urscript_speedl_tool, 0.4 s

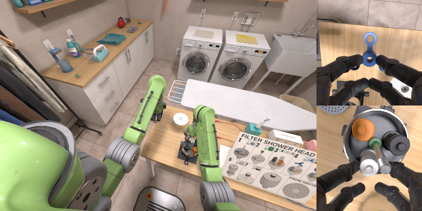R 205 705 318, 0 100 0, -100 0 -8, 22, tips 18 -19 147, 18 19 147, -18 15 146, -18 -14 146. L -6 610 410, 0 100 0, 26 0 96, 17, tips 18 16 146, 18 -17 146, -18 -7 143, -18 6 143. Base. Camera 1680, 0 77 63, 100 0 0

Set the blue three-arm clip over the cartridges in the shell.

speedl(in_tool([0.000, 0.000, 0.000, 0.00, 0.00, 0.00]), a=5) # right
rq_move(197) # right
set_thumb([0.000, -0.018, 0.003]) # right
set_index([0.000, 0.022, 0.003]) # right
set_middle([0.000, 0.008, 0.001]) # right
set_ring([0.000, -0.008, 0.001]) # right
speedl(in_tool([0.000, 0.000, 0.000, 0.00, 0.00, 0.00]), a=5) # left
rq_move(252) # left
set_thumb([0.000, 0.000, 0.000]) # left
set_index([0.000, 0.000, 0.000]) # left
set_middle([0.000, 0.000, 0.000]) # left
set_ring([0.000, 0.000, 0.000]) # left
set_base([0.000, 0.000, 0.000])
